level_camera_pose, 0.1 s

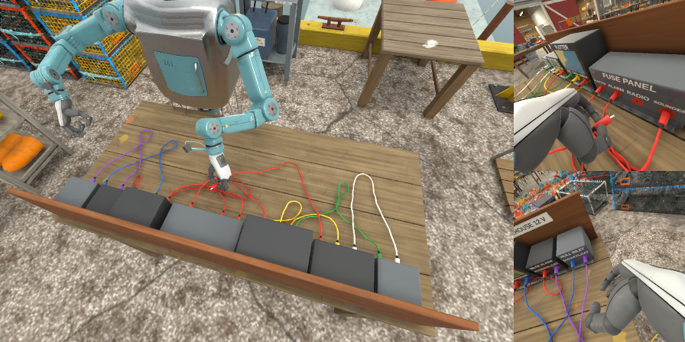R -696 690 619, 80 57 -21, -56 56 -61, 15, tips 17 26 106, 17 68 107, 7 44 74. L -172 764 396, -33 93 -20, -73 -12 67, 1, tips 20 -35 105, 18 -57 108, 7 -45 63. Base. Camera 1672, -2 86 51, 100 3 0
R326672405580557479444556439015t500500500i500500500m500500500 L457691349467593480427488567001t500500500i500500500m500500500 B500500500

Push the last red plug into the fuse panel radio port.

R326672405580556479444556439015i500501500 L454694348473593476412486545000t502478485i505521484
